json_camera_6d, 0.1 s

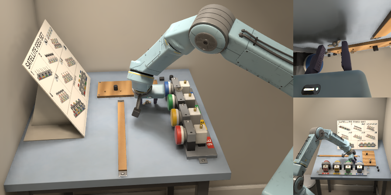R -16 11 1337, 0 47 89, -100 0 -1, 41. Base. Camera 692, -1 -87 -49
{"arm": {"position": [-0.016, 0.011, 1.337], "rotation": [0.007, 0.885, -0.465, -1.000, 0.005, -0.005], "gripper": 0.041}, "base": [0.000, 0.000, 0.000]}

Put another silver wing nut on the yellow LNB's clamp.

{"arm": {"position": [-0.014, 0.015, 1.343], "rotation": [0.005, 0.886, -0.464, -1.000, 0.003, -0.006], "gripper": 0.041}, "base": [0.000, 0.000, 0.000]}
